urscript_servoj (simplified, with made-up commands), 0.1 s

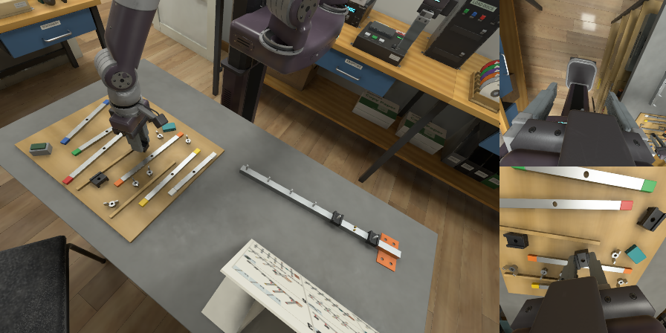R joints 111 46 25 79 1 29 48, -98 -603 53, 0 -1 -100, -35 94 -1, 25. L joints -29 9 3 114 0 54 29, 348 25 322, 0 0 -100, 0 -100 0, 94. Torso joints 807. Base. Camera 323 -825 593, -22 54 -81, 81 56 16
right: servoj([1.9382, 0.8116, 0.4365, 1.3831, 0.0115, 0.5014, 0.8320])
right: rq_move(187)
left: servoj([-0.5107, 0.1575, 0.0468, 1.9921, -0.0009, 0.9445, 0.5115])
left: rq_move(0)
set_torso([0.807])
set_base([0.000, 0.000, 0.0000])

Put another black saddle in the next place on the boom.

right: servoj([1.8727, 0.6974, 0.4698, 1.4922, 0.0113, 0.4742, 0.8212])
right: rq_move(214)
left: servoj([-0.5102, 0.1583, 0.0467, 1.9912, -0.0004, 0.9449, 0.5107])
set_base([0.000, 0.000, 0.0001])
